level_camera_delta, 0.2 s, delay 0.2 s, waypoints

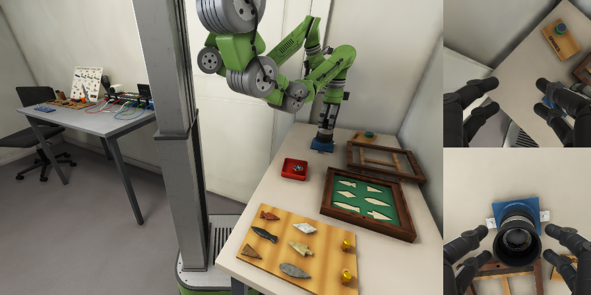R 442 342 801, 0 100 -1, 58 1 82, 70, tips 19 -43 146, 18 43 147, -18 43 147, -18 -43 147. L 449 218 966, 36 93 9, 24 0 -97, 45, tips 18 31 146, 18 -31 146, -18 -31 147, -18 31 147. Base. Camera 459, -2 49 87, 100 4 0

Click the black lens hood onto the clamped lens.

R501466496500500500499t500501500i500501500m500501500r500500500 L501500500500501499501t500500500i500500500m500501499r500499499 B501500500
